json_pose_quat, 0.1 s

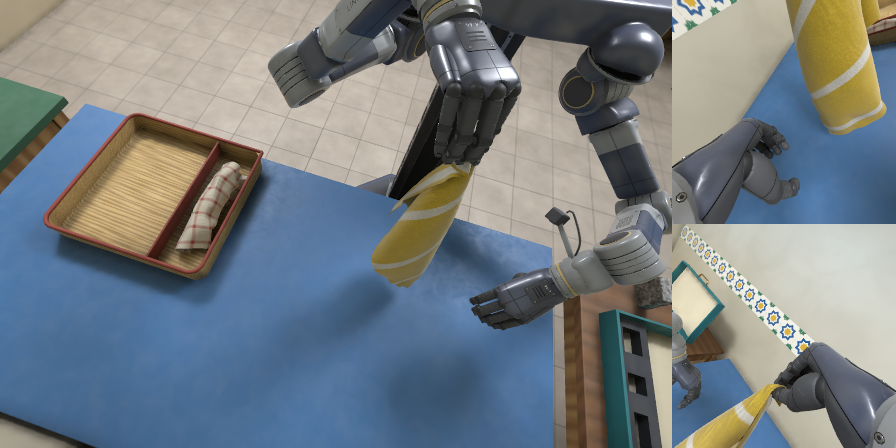R 521 -73 525, 41 26 -87, 73 47 49, 0, tips 17 37 125, 21 51 126, 5 46 125, -13 47 122, -27 49 109. L 542 128 185, -8 -11 -99, -72 70 -2, 44, tips 15 -17 124, 21 -76 126, 4 -76 125, -12 -77 122, -27 -79 109. Base. Camera 815 -169 817, -45 -7 -89, -32 94 9
{"right": {"position": [0.521, -0.073, 0.525], "rotation": [0.124, 0.464, 0.849, 0.220], "gripper": 0.000, "thumb": [0.017, 0.037, 0.125], "index": [0.021, 0.051, 0.126], "middle": [0.005, 0.046, 0.125], "ring": [-0.013, 0.047, 0.122], "little": [-0.027, 0.049, 0.109]}, "left": {"position": [0.542, 0.128, 0.185], "rotation": [0.059, 0.388, -0.919, 0.037], "gripper": 0.044, "thumb": [0.015, -0.017, 0.124], "index": [0.021, -0.076, 0.126], "middle": [0.004, -0.076, 0.125], "ring": [-0.012, -0.077, 0.122], "little": [-0.027, -0.079, 0.109]}, "base": [0.000, 0.000, 0.000]}

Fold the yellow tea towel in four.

{"right": {"position": [0.516, -0.064, 0.523], "rotation": [0.107, 0.400, 0.881, 0.228], "thumb": [0.017, 0.056, 0.119], "index": [0.020, 0.040, 0.122], "middle": [0.004, 0.043, 0.123]}, "left": {"position": [0.544, 0.139, 0.180], "rotation": [0.044, 0.348, -0.936, 0.030], "thumb": [0.015, -0.016, 0.124], "ring": [-0.012, -0.076, 0.122], "little": [-0.028, -0.079, 0.109]}}
